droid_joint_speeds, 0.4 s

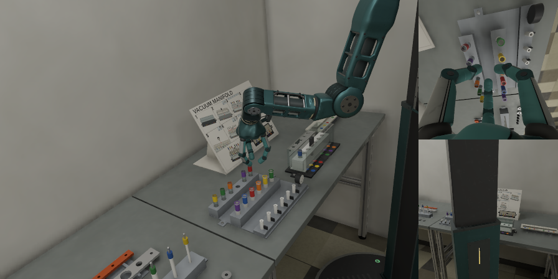R joints -1 10 96 -40 -96 -107, 449 -65 141, 0 0 -100, -18 98 0, 27, tips 0 -22 153, 19 11 153, -18 11 153. Torso joints 828. Base. Camera 539 899 674, 5 -91 -41, -99 2 -15

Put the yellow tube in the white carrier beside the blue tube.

[-0.18, 0.33, -0.55, 0.12, 0.49, -0.27, 0.82, 0.000, 0.000, 0.000, 0.000, 0.000, 0.000, 0.000, 0.000, 0.000, 0.000, 0.000, 0.000, 0.000]
